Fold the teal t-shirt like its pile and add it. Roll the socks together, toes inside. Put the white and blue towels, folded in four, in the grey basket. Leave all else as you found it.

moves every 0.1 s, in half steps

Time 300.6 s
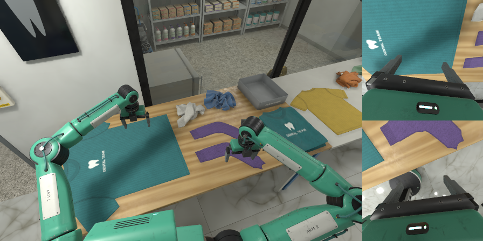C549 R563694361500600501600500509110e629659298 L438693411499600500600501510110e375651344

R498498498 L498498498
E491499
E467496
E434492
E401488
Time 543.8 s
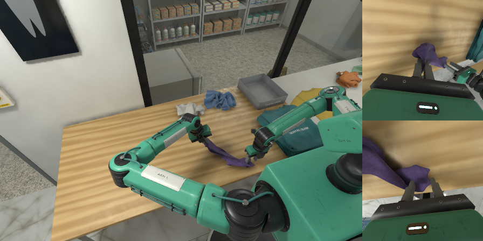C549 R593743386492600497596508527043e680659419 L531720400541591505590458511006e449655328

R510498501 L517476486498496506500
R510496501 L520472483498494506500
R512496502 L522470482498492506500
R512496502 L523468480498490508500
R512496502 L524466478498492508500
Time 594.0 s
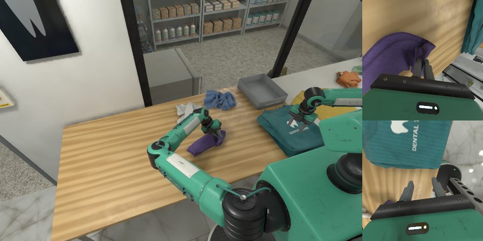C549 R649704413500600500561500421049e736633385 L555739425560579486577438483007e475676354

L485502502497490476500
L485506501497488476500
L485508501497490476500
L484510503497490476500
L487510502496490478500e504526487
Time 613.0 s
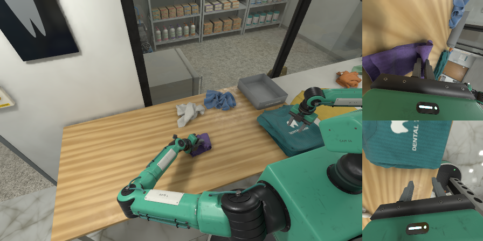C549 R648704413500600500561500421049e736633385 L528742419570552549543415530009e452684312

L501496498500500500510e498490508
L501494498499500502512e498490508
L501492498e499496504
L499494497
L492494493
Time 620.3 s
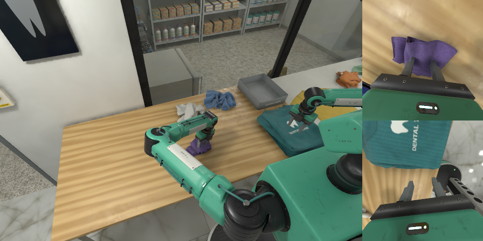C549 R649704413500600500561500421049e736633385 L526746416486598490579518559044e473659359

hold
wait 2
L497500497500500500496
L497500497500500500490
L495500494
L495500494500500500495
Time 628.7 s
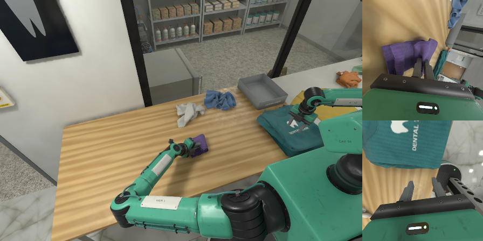C549 R648704413500600500561500421049e736633385 L523741412569550552540413530008e449682304

L497498495
L494500492500498500500
L490500491
L490500491502498501510
L495498494
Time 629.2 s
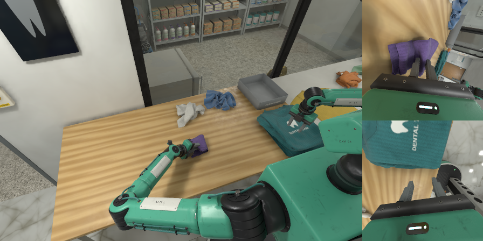C549 R648703413500600500561500421049e736633385 L521741411568550553540413530018e448682302

L499494497500498500503
hold
L499494497
L494494492
L485492487
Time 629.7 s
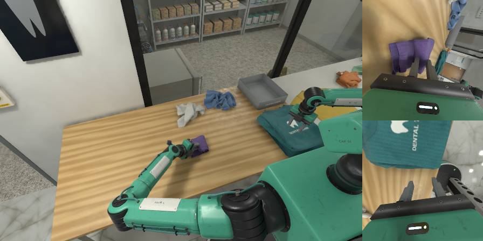C549 R648704413500600500561500421049e736633385 L520740410568550553540414531019e448681301

L475492480
L472490476
L478486478497502503500
L482482484493502510503
L488478490488500517500
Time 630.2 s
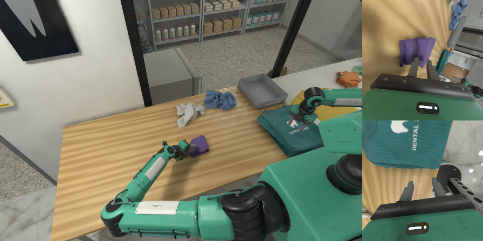C549 R648703412500600500561500421049e736633385 L513737405566556551544417534022e445676296

L494476492483500520500
L496474492482500524500
L495476494481502526505
L497480495482504524500e497464535
L499484497482504524503e501472538
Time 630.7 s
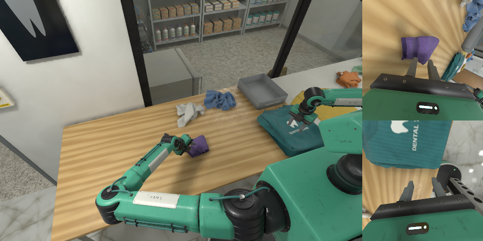C549 R648703413500600500561500421049e736633385 L512731404552576539561435546031e443664302

L504486501484506524500
L506488506484508524504
L510490509484510524500
L512490510484510524503
L513492511484508524500
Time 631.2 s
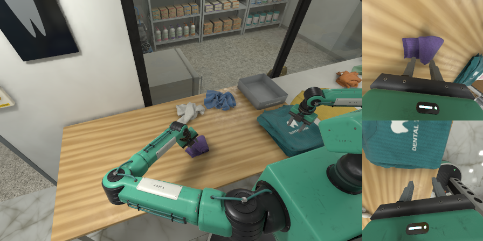C549 R648704413500600500561500421049e736633385 L514728406534591523577459548037e445660315

L515494513484508524503
L517496512484506524500
L517498512484504524503
L521500513484504524500
L525502514486502525503e541486576
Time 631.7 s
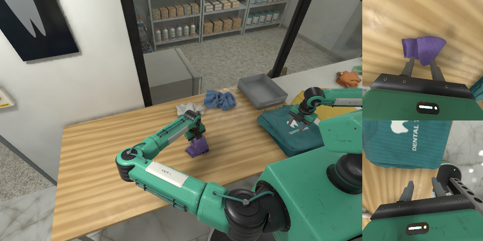C549 R648704413500600500561500421049e736633385 L519728411513599507586485549047e453657334

L529504513485500527500e547484578
L533504515485500527500e553488578
L531504514486500523500
L528506511490500520503
L520504509493500515500
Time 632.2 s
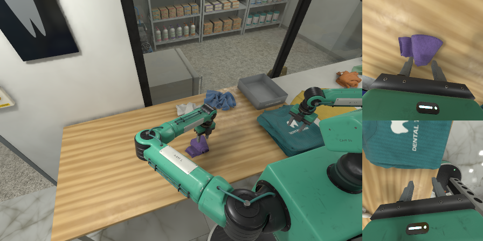C549 R649704413500600500561500421049e736633385 L527730415491599495586510549049e466654353

L515502505495500509500
L508500501
L503500499499500502500
hold
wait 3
L499500497
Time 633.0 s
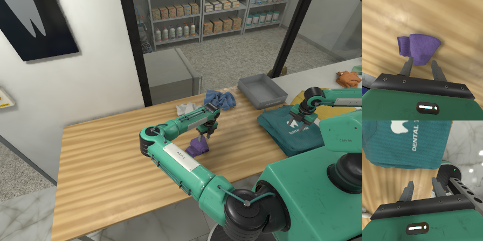C549 R649704413500600500561500421049e736633385 L528730416488599493586514549049e470654357

L497500497
hold
hold
hold
L503500497497502503500
L508502496496502507500
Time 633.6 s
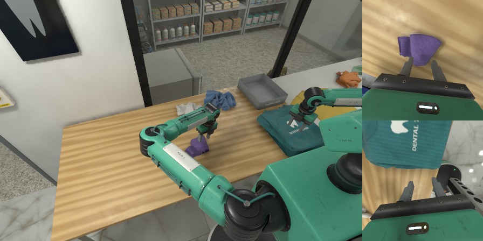C549 R648704413500600500561500421049e736633385 L528730415487599492586515549049e470654357

L512506495494504511500
L513510493491504514500
L513514492490504520500
L511518493489506522500
L504520493491506516500
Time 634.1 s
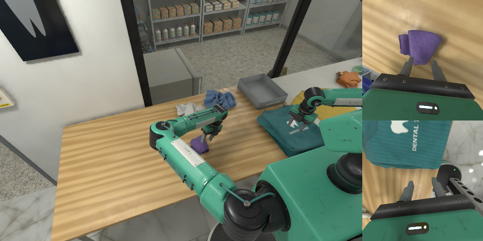C549 R649704413500600500561500421049e736633385 L532734414471595485584532543049e480655365

L500524494494502511500
L497530495e516512509
L497532497
L497528497
L497526497
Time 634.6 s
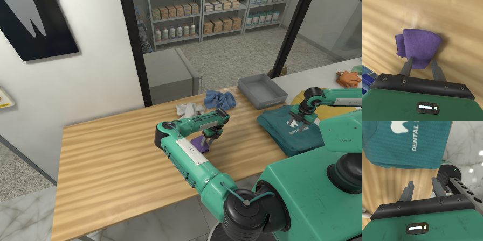C549 R649704413500600500561500421049e736633385 L532742414467593483583537542049e483659367

L497522497
L495514496
L497506497
L499502497
hold
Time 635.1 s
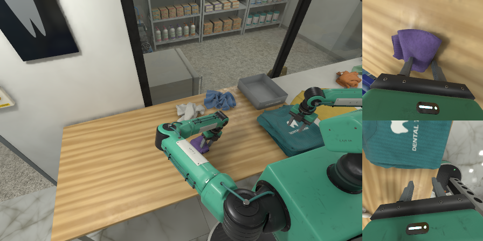C549 R649704413500600500561500421049e736633385 L531746414467593483583537542050e483661367

hold
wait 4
L497502497
L497504497
L497504497
L497504497
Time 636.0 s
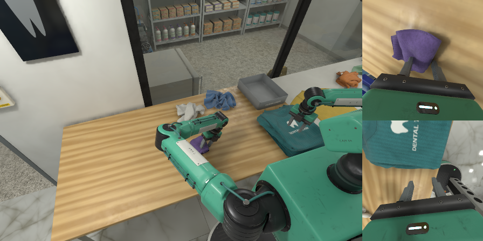C549 R649704413500600500561500421049e736633385 L531747414467593483583537542050e483661367

L497504497
L497504497
L497504497
L497504497
hold
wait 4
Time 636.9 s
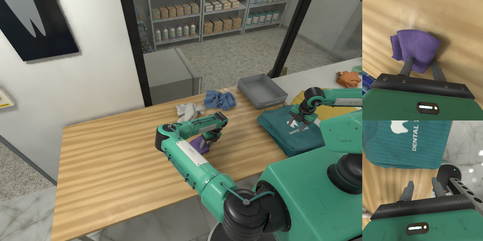C549 R649704413500600500561500421049e736633385 L530747413467593483583537542049e483662366

L497504497500500500495
L495504496
L494500494500500500493
L492500493
L493500496500500500495
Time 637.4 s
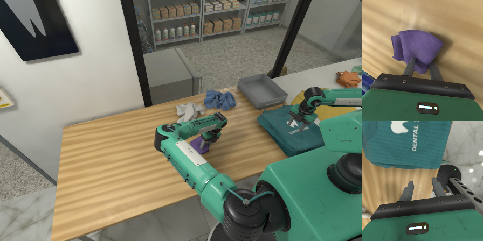C549 R649704413500600500561500421049e736633385 L530747413467593483583537542038e482662366

L495502496
L495502496500500500494
L493502496
L493502496500500500493
L493502496
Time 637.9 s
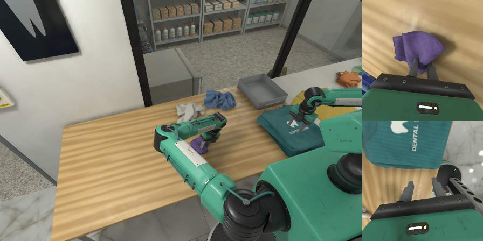C549 R649704413500600500561500421049e736633385 L529747413466593483583538542022e482662365

L493502496501500498494
L491502495
L492502493500500500493
L493502496
L493504496500500500493
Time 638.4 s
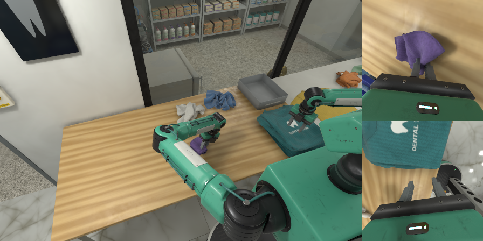C549 R649704413500600500561500421049e736633385 L527747412467593483583537542013e481661365

L493502496
L494502494500500500494
L494502494500500500494
L493502496500500500495
L495502496
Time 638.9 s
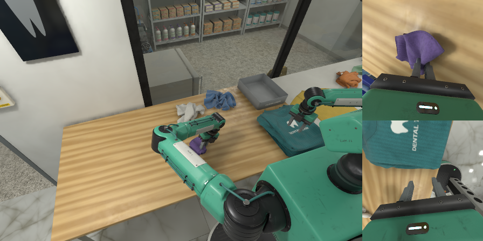C549 R649704413500600500561500421049e736633385 L526747411467593483583537542010e480661364

hold
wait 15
L497500497501500496500
L497500497504500493500
L497498497508498488500
L499496497509498484500
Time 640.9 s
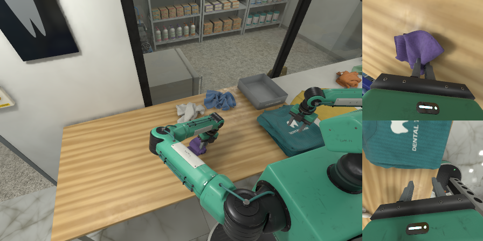C549 R649704413500600500561500421049e736633385 L526746411472595486584532543010e477661362

L497496497510498480500
L497494497512498476500
L497492497514498475500
L497492497514498475500
L495492496514498475500
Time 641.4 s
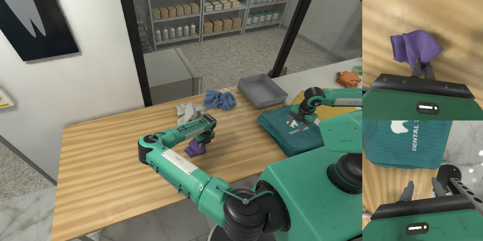C549 R649704413500600500561500421049e736633385 L526745411489599495588512546010e466662351

L495490494514496475500
L495490494512496475500e466502456
L495490496512498475500
L493490496514498477500
L492490493514496477500
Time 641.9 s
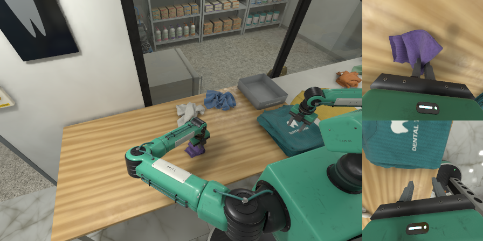C549 R649704413500600500561500421049e736633385 L525743410512599507586486548010e457663339

L492488493515494478500
L490488491515494478500
L488488490515494478500
L487488489514492477500
L487488488514492475500
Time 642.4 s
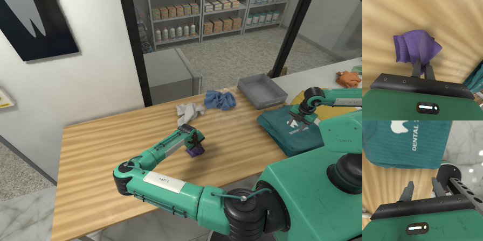C549 R648704413500600500561500421049e736633385 L522740408532592521578462549010e449665324

L487490488515494478500
L489490488515494478500
L489492488514494477500
L487496488515494478500
L487498488517492478500
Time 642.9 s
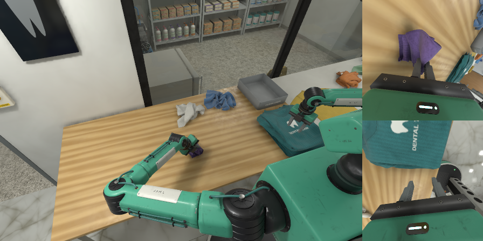C549 R648703413500600500561500421049e736633385 L518738405550578537563438546009e445668309

L488500490517492478500e492506458
L488502490517494480500
L488504490517494480500
L489508488517494480500
L488510490514494481500
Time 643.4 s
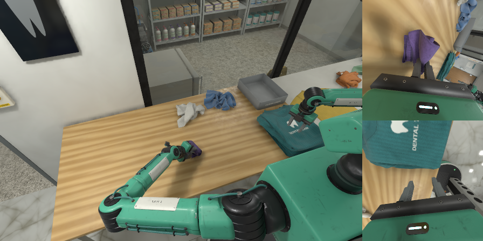C549 R648704413500600500561500421049e736633385 L515739403561561551547420538009e444671297

L490508491514494483500
L494506492510496488500
L495504494507496492500
hold
hold
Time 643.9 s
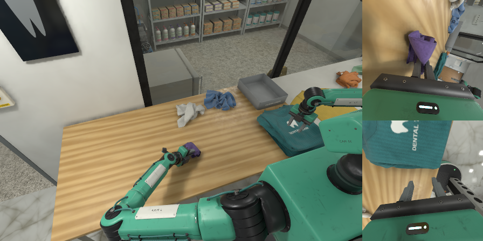C549 R648703412500600500561500421049e736633385 L513741401564550558537413533009e445677290

L501498498
hold
hold
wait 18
L501498498501500498510
L501498498500500500500
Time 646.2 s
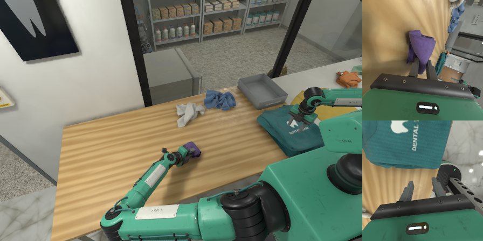C549 R648703413500600500561500421049e736633385 L513741401565550558537413533019e445678290

L501496498
hold
hold
L492496491
L484496484500500500503
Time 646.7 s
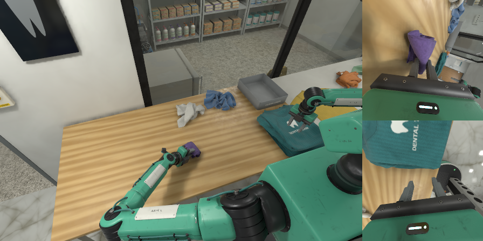C549 R648704413500600500561500421049e736633385 L513740401564550558537413533019e445677289

L476494476
L470492469
L468488469496500505500
L472484470491500510505
L477476474486502517500
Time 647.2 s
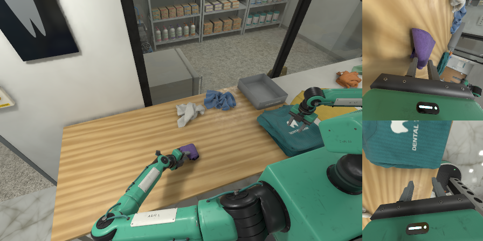C549 R648703412500600500561500421049e736633385 L504738393562556555542417537027e443671282

L479468479483502522503
L480464483481502521500
L480466485481504521503
L478466489482508524500
L477466495484512524504
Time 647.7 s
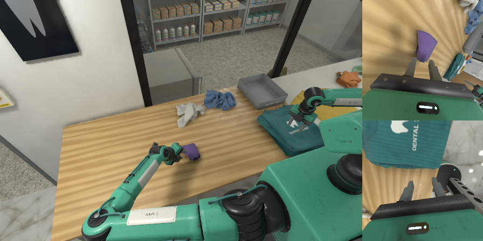C549 R648703412500600500561500421049e736633385 L498729389549577541560436548037e441660282

L475468500486514523500
L475468507487514521503e498486533
L473466512485514522500
L470466516485514522503
L471466520485514522500
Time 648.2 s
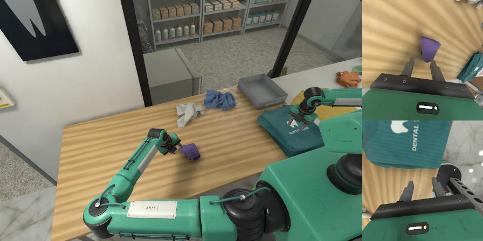C549 R648704413500600500561500421049e736633385 L490720392536590524577457546043e440656291

L468466528485512522503
L466466533486512523500
L468466536486514523500
L470470535488512519500
L473474531488510517504
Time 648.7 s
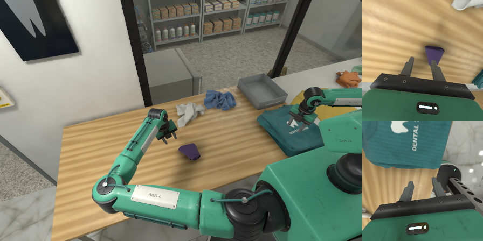C549 R648704413500600500561500421049e736633385 L481711402519598508589479541050e442655307

L480480525491508514500
L488484519495506509500
L493492508
L498496499499500502500
hold
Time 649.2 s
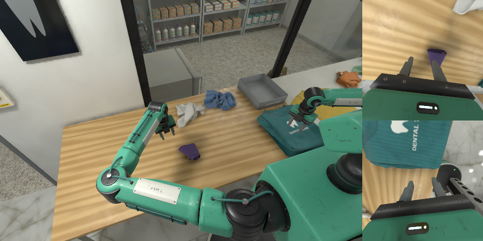C549 R648703412500600500561500421049e736633385 L478709405513599504591486538050e444654314

hold
hold
hold
L501500498
L503500499
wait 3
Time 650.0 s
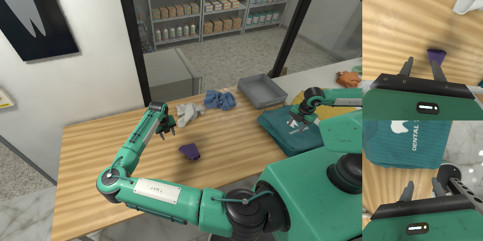C549 R648704413500600500561500421049e736633385 L479709405513599504591486538050e444654314

B502503500
B509513500
B518525500
B526535500
B531542501
